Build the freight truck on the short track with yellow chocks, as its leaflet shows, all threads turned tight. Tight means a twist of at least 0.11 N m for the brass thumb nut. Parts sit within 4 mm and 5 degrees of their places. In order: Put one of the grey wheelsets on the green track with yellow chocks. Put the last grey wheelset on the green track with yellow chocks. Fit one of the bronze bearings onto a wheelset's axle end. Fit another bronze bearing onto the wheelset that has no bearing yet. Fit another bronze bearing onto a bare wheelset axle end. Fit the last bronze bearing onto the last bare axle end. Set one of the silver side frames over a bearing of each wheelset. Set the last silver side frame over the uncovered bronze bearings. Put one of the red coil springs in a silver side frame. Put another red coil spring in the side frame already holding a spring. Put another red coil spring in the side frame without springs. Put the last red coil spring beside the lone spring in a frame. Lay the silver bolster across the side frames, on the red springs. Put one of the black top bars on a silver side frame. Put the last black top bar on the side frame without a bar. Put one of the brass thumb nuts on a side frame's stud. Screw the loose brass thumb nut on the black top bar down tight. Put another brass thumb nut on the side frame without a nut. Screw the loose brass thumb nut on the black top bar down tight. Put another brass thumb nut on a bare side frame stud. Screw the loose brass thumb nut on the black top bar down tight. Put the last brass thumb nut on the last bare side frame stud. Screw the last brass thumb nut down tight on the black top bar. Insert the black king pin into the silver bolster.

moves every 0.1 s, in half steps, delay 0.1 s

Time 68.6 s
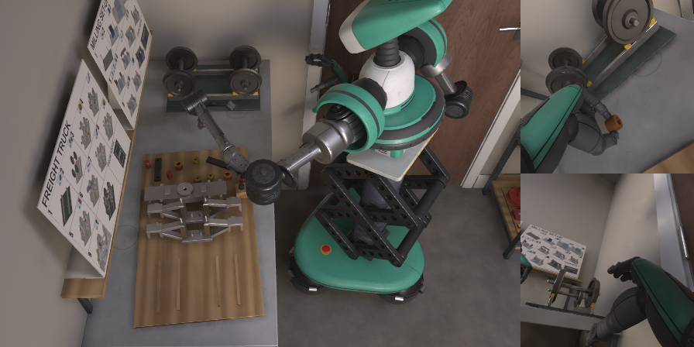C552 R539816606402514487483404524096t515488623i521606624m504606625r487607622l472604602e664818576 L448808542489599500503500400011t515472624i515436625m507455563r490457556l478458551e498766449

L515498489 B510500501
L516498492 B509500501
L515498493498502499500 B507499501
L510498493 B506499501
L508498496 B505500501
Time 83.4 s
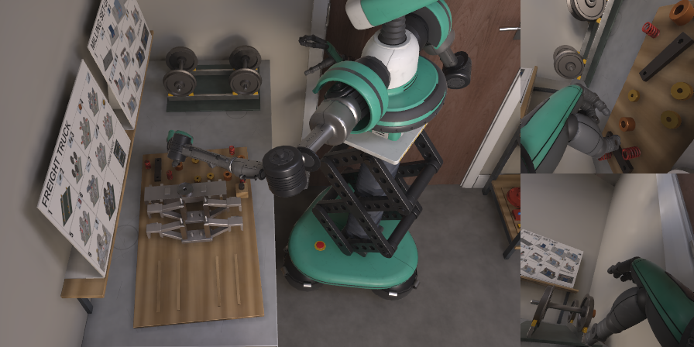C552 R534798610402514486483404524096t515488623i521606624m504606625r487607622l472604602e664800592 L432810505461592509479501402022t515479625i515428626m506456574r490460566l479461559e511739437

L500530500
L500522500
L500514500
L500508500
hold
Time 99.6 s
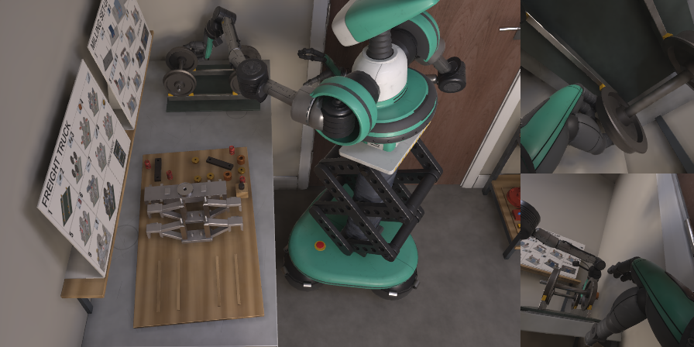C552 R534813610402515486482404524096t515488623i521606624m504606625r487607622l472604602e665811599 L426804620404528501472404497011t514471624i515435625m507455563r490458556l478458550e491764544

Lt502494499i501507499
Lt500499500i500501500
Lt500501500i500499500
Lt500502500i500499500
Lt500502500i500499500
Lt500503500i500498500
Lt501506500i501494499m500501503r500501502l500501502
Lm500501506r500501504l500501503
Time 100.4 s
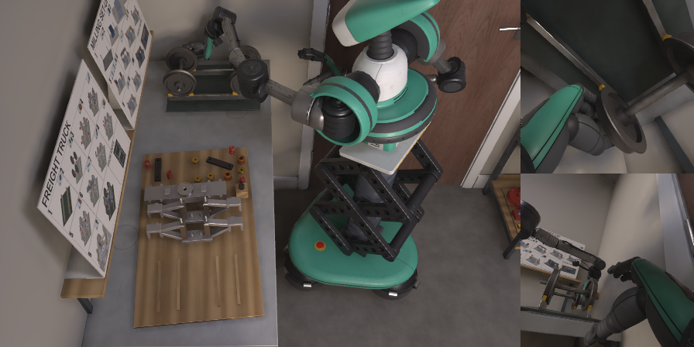C552 R534813610402515486483404524096t515488623i521606624m504606625r487607622l472604602e665811599 L426804619404528500472404497016t513474624i514431626m507455563r490458556l478458550e491764544

Li500495499r500503505l501502506
Lt501501500i500497500m499500506r500501506l500501503
L507496500m499500506r500500504
L525486503i500501500r500499503l500500502e495488494
L538472505501498498500i500502500m500500503r500500502
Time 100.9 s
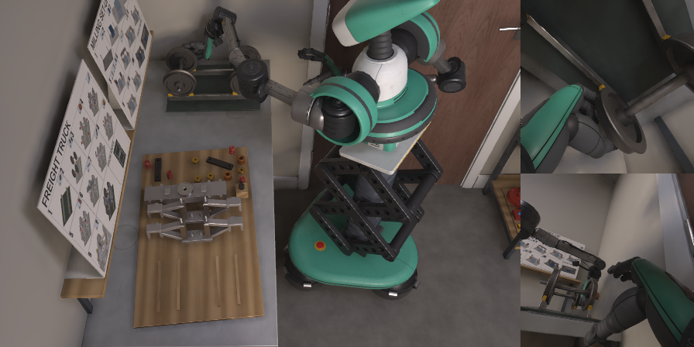C552 R534813610402515486482404524096t515488623i521606624m504606625r487607622l472604602e665811599 L427804619404528500472404497023t515478624i515425625m506456571r490460563l478460555e491764543

L539452503505494493500r500500502
L530432499510490490500l500500502
L520414489513486485500i500501500r500500501
L517414476517480483500
L520436458519474484500l501500501
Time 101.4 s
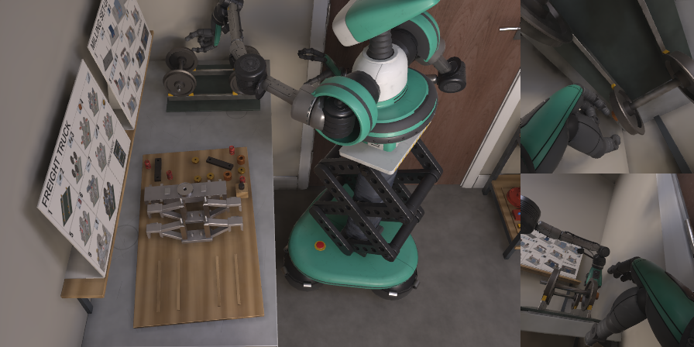C552 R534813610402514486483404524096t515488623i521606624m504606625r487607622l472604602e665811599 L436786618407537495464408487022t515478624i515427625m506456574r490459566l478460559e488755540

L522464442518472488500
L524486431519470491500l501501501
L525498427519468491500e468510431
L526502425517466490500e474510433
L526502425517466490500
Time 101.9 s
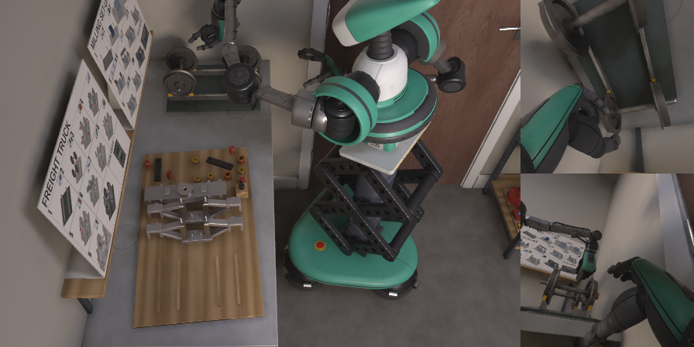C552 R534813610402515486483404524096t515488623i521606624m504606625r487607622l472604602e665811599 L442780603414548481461415463022t515478624i515427625m506456574r490460566l479461560e481755527

L526504425517466490500
L524506424517466490500
L523504426517468490500
L523502426517468490500
L520502426520468489500
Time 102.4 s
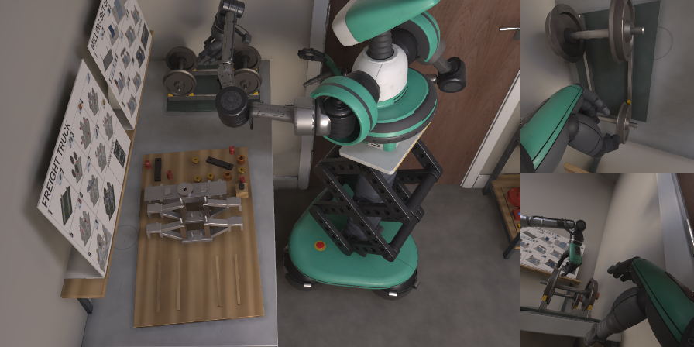C552 R534813610402515486483404524096t515488623i521606624m504606625r487607622l472604602e665811599 L450781580429560464470428437022t515478624i515427625m506456574r490460566l479461560e476761504

L520502426520468489500
L519502428518468488500
L518500429519470487500e510504424
L517500431519470487500e515500420
L515500430521470488500
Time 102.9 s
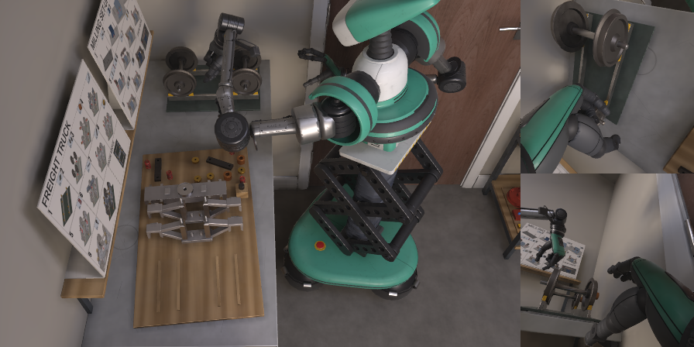C552 R534813610402514486483404524096t515488623i521606624m504606625r487607622l472604602e665811599 L455782562445573459483443420022t515478624i515427625m506456574r490460566l479461560e477763487

L515500430521470488500
L514500432522472486500
L513500433522472486500
L513500433520472485500
L513498433522472486500
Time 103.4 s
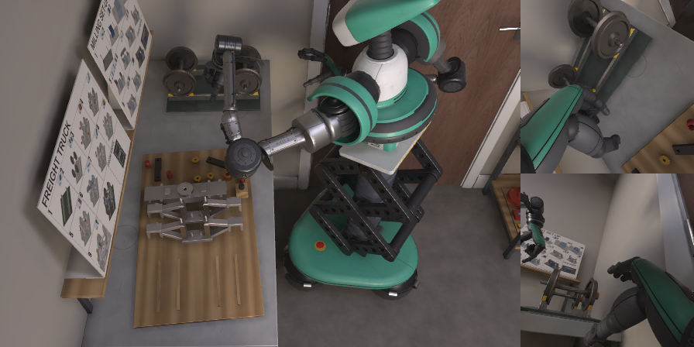C552 R534813610402515486483404524096t515488623i521606624m504606625r487607622l472604602e665811599 L461782541467587464503463407022t515478624i515427625m506456574r490460566l479461560e489761458

L511498432521472488500
L512502430521472488500
L515508430521472488500
L515516427521472488500e613454430
L514524424523472489500
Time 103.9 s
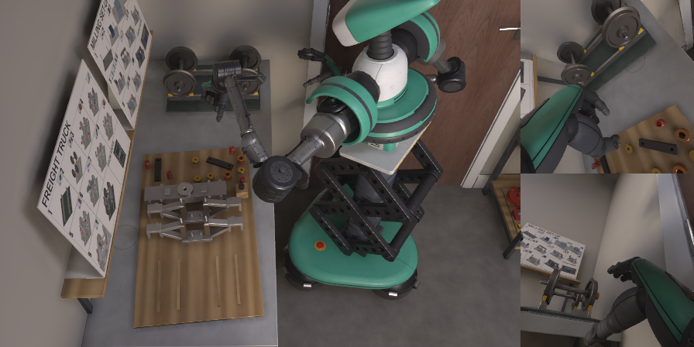C552 R534813610402514486483404524096t515488623i521606624m504606625r487607622l472604602e665811599 L465784523486596477525481405022t515478624i515427625m506456574r490460566l479461560e515749436

L514534422523470489500
L515546420521470491500
L515558420520470492500
L514564424516472494500
L511566439512478496500
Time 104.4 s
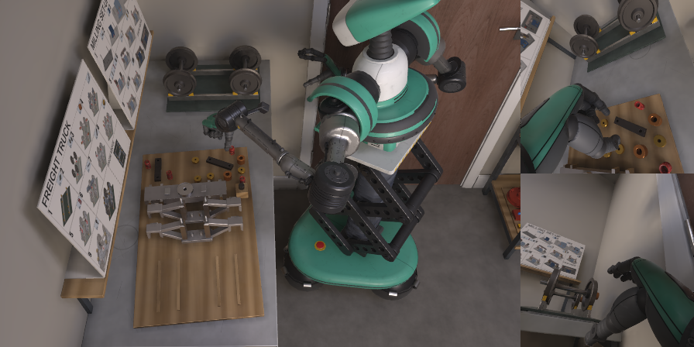C552 R534813610402514486483404524096t515488623i521606624m504606625r487607622l472604602e665811599 L469796502499600495551496414022t515478624i515427625m506456574r490460566l479461560e546743428

L507558459510486497500
L504544481504494498500
L502530494
hold
L500502500
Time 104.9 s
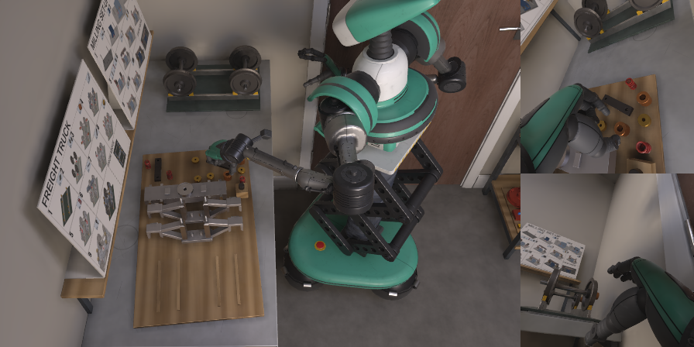C552 R534813610402515486482404524096t515488623i521606624m504606625r487607622l472604602e665811599 L471809495501600501558500419022t515478624i515427625m506456574r490460566l479461560e551744428

hold
hold
L500516500500498500500
L500530500
L500534500
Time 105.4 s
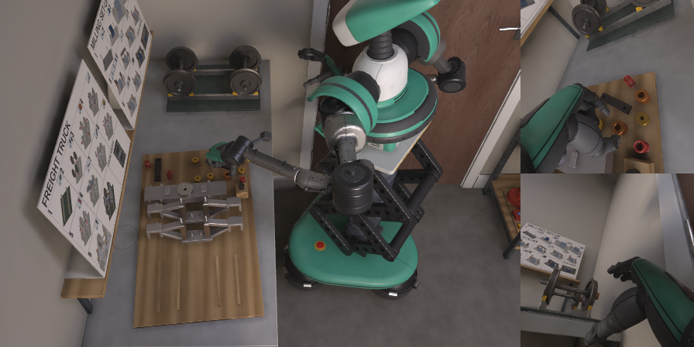C552 R534813610402515486483404524096t515488623i521606624m504606625r487607622l472604602e665811599 L471812495501600501559500419022t515478624i515427625m506456574r490460566l479461560e550743428

L498530499
L500522500
L500516500
hold
L500502500
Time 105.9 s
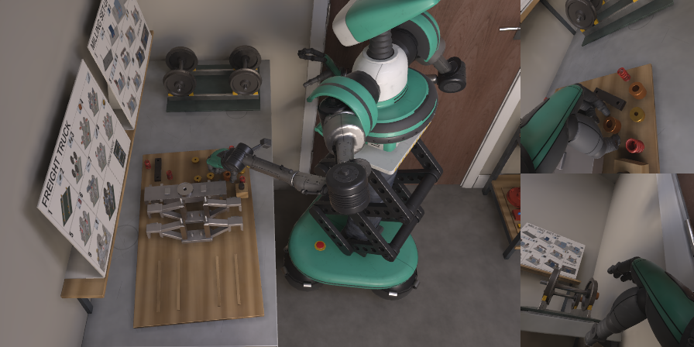C552 R534813610402515486483404524096t515488623i521606624m504606625r487607622l472604602e665811599 L471818495501600501559500419022t515478624i515427625m506456574r490460566l479461560e548743428

hold
hold
Lt500495500i500504500
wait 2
Lt500496500i500504500
Lt500496500
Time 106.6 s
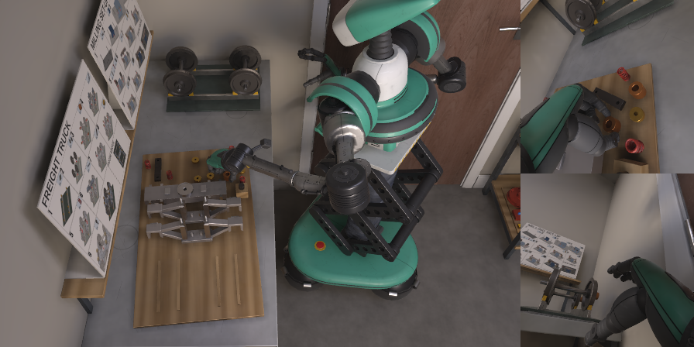C552 R534813610402515486483404524096t515488623i521606624m504606625r487607622l472604602e665811599 L471818495501600501559500419015t515474624i515431625m506456574r490460566l479461560e548743428

Lt500496500i500504500
Lt500499500i500504500
Lt500499500i500501500
Lt500494498i500505498m500500499r500500498l500500498
Lt501491498i501507498m500500497r500500497
L497490500l501500497
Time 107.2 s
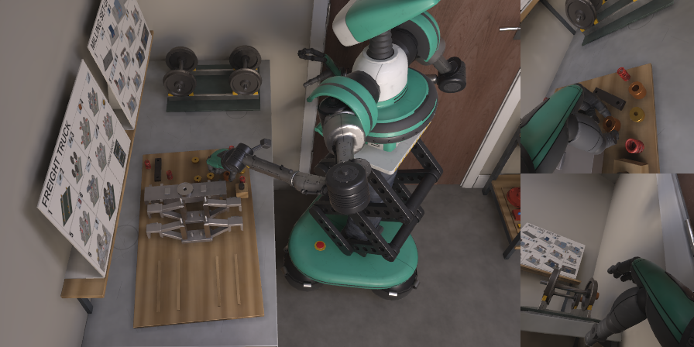C552 R534813610402515486483404524096t515488623i521606624m504606625r487607622l472604602e665811599 L471818495501600501559500419010t515470624i515434625m506456573r490460564l479461558e548743428

L496470502501498498500t501492498i501507499m500500497r500500497
L484454508504494498500i501508498m500500497r500500497l501499497
L468448514509490494500m500500497r500500497
L449450523513486489500m500500497r500500497l500500498e454518499
L435456530518482486500m500500497r500500497l500500498
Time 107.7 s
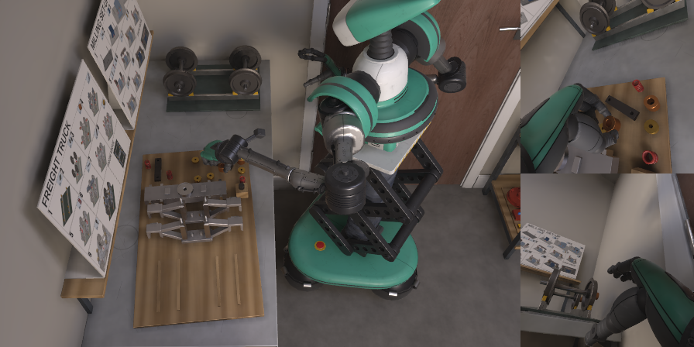C552 R534813610402514486483404524096t515488623i521606624m504606625r487607622l472604602e665811599 L464807498506600507564501424010t515470624i516434625m506456568r490460560l479460555e543745428

L425470533519478484500
L424484535519478484500m500500497r500499498l500499498
L427496534519478484500
L426504531519476484500
L426514531519476484500m500499498r499499499l500499499
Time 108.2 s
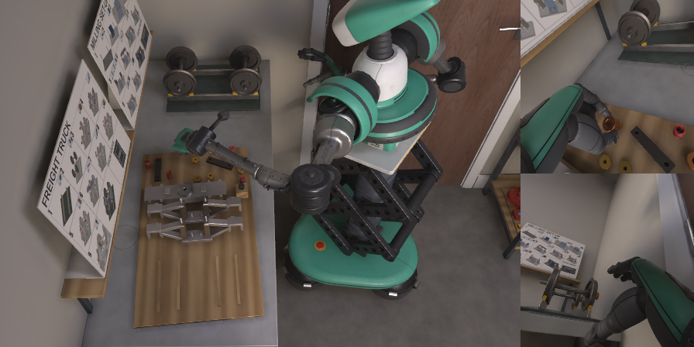C552 R534813610402515486482404524096t515488623i521606624m504606625r487607622l472604602e665811599 L444803508519595526579502439010t515470624i516434625m506456564r491459557l479460552e523750432

L428524532519478484500
L439536528516480487500
L453546521511484491500r500499499l500499499
L473546510506490495500
L490536503503496500500
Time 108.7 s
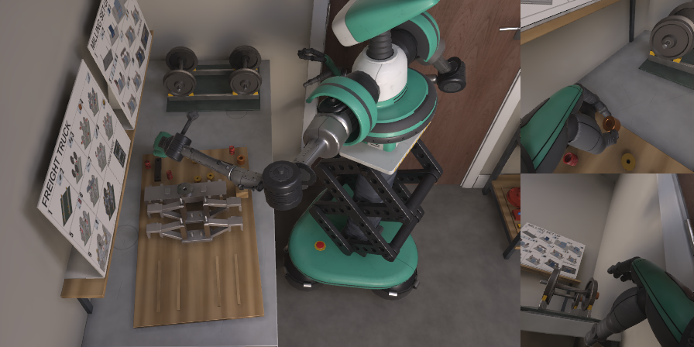C552 R534813610402515486482404524096t515488623i521606624m504606625r487607622l472604602e665811599 L430812516525588541588498452010t515470624i516434625m506455563r490458556l478458551e509755439

L498522499
L501510498
hold
hold
hold
L500506500
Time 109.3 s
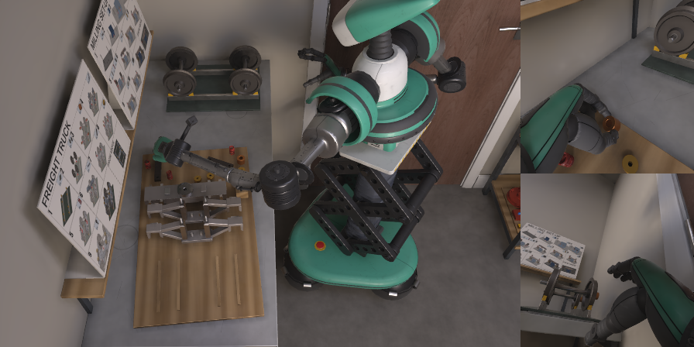C552 R534813610402515486483404524096t515488623i521606624m504606625r487607622l472604602e665811599 L430815515524588542588499452010t515470624i516434625m506455563r490458556l478458551e509755439

L500512500502498501500
L498512496511498495500
L496506492520500489500
L494502488516500492500
L492502487507500497500
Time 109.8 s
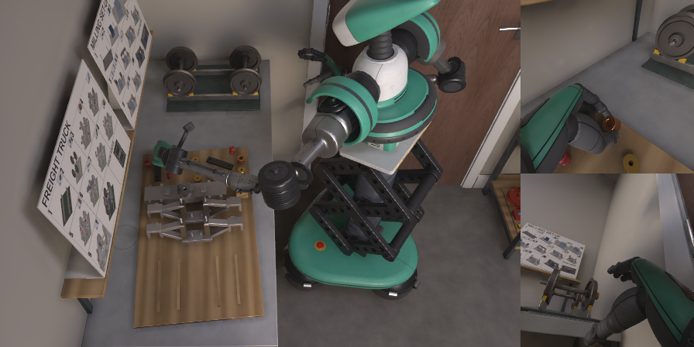C552 R534813610402514486483404524096t515488623i521606624m504606625r487607622l472604602e665811599 L429817515527582550588499453010t515470624i516434625m506455563r490458556l478458551e508756439

L494502488
L495502489497500500500
L496502492487500505500
L496502492476500513500
L497502493471500516500
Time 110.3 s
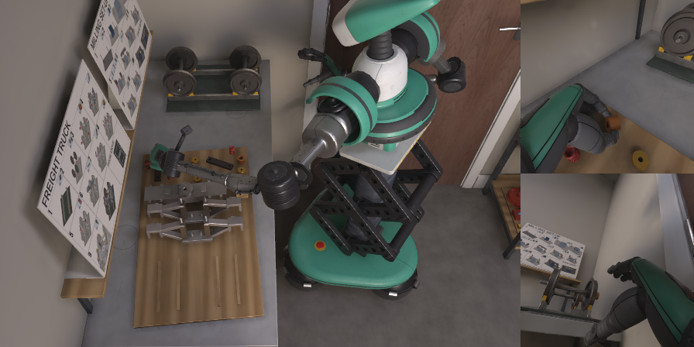C552 R534813610402515486482404524096t515488623i521606624m504606625r487607622l472604602e665811599 L427818512525585545588499453011t516470624i516434625m506455563r490458556l478458551e508756440

L498502496468500517500
L499500502468500517500
L500498503470500515500
L502498504470500515500
L503500507470500515500
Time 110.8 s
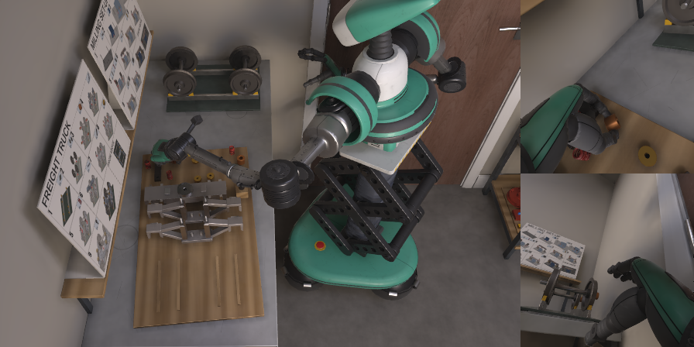C552 R534813610402515486483404524096t515488623i521606624m504606625r487607622l472604602e665811599 L427819510510598516588499453011t516470624i516434625m506455563r490458556l478458551e509754439

L503500507468500517500
L503496507471500516500
L501478508
L500462517496496502500
L500456542505488496500
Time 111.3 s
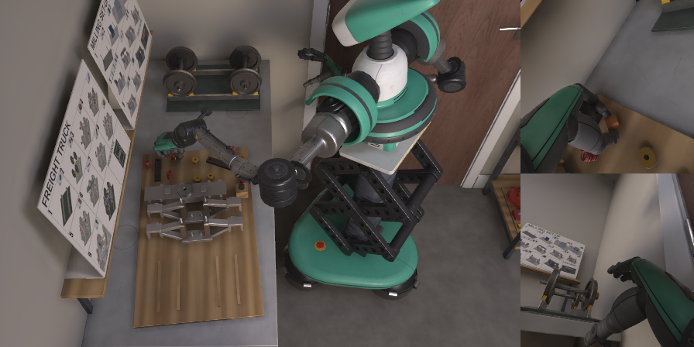C552 R534813610402515486483404524096t515488623i521606624m504606625r487607622l472604602e665811599 L427816511499600498589499454011t515470624i516434625m506455563r490458556l478458551e507755440

L500458569512480494500
L498458586515476493500
L499460595516472492500
L499462598517472490500
L499462598517472490500e445516564
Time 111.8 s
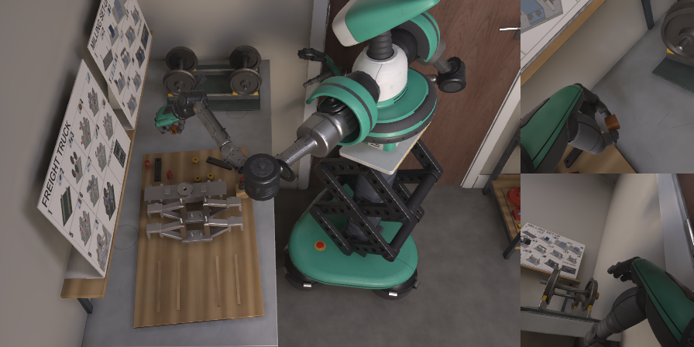C552 R534813610402515486482404524096t515488623i521606624m504606625r487607622l472604602e665811599 L427804536506599512597497476011t515470624i516434625m506455563r490458556l478458551e494762452

L501462599517472490500e446512572
L501462599516472492500
L501474596514472490500
L501488589513474492500
L501520557509484494500
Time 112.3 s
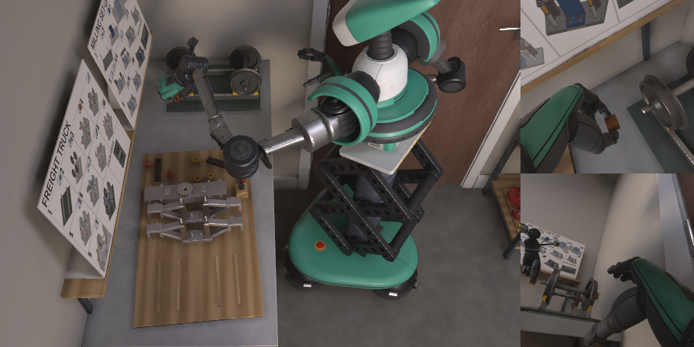C552 R534813610402515486483404524096t515488623i521606624m504606625r487607622l472604602e665811599 L427796560510596526599490499011t515470624i516434625m506455563r490458556l478458551e484765468

L500544527
L501540513
L501522513502500501500
L499508509
hold
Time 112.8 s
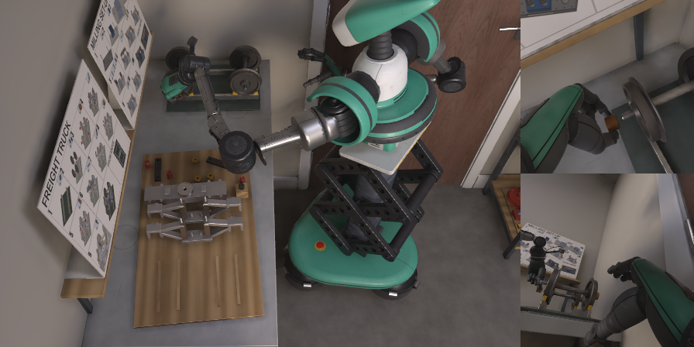C552 R534813610402515486483404524096t515488623i521606624m504606625r487607622l472604602e665811599 L427804568510595530599488503011t515470624i516434625m506455563r490458556l478458551e481769476

hold
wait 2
L500500500506500502500
L499500502512500501500
L499500502510500500500
L499498504
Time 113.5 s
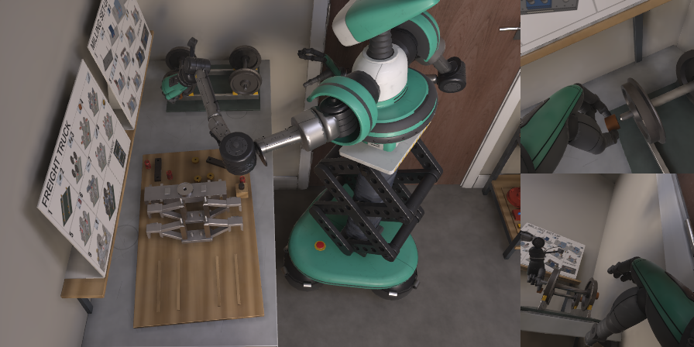C552 R534813610402515486483404524096t515488623i521606624m504606625r487607622l472604602e665811599 L427804568510594534599489503011t515470624i516434625m506455563r490458556l478458551e482769474

L500498507503500500500
L499498509
L499500509
L500500510
L500500510
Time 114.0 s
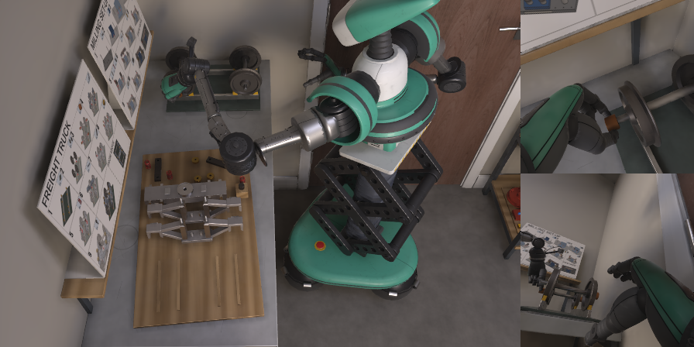C552 R534813610402515486482404524096t515488623i521606624m504606625r487607622l472604602e665811599 L427804571510593536599488502011t515470624i516434625m506455563r490458556l478458551e481770476

L499498512
L501498513
L499500512
L500500510
L500500510e497494508
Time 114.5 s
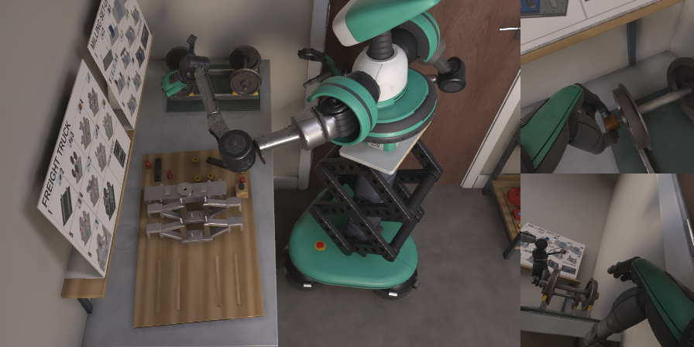C552 R534813610402515486483404524096t515488623i521606624m504606625r487607622l472604602e665811599 L427804574510593536599488503011t515470624i516434625m506455563r490458556l478458551e480770479

L499500512
hold
L500500503
hold
hold
Lt500496499i500503499
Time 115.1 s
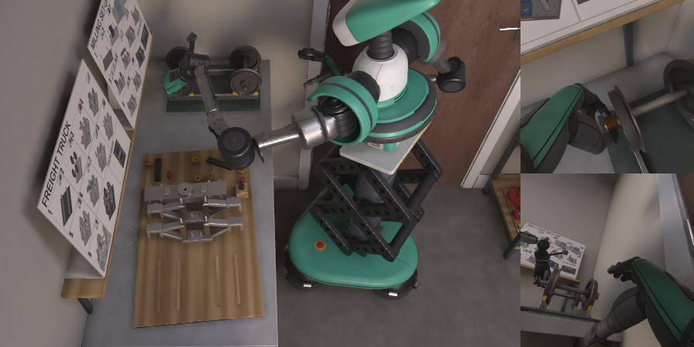C552 R534813610402514486483404524096t515488623i521606624m504606625r487607622l472604602e665811599 L427804575510593536599488503012t515471624i515433625m506455563r490458556l478458551e480769480

Lt500499500i500500501
Lt500501500i500499500
Lt500502500i500499500
Lt500503500i500498500
Lt500503500i500497500
Lt500505500i500496500m500500501r500500501l500500501
Lt500505500i500498500m500501505r500500503l500502504
Li500499500m500501506r500501504l500501503
Li500499500m500500506r500502507l500501504
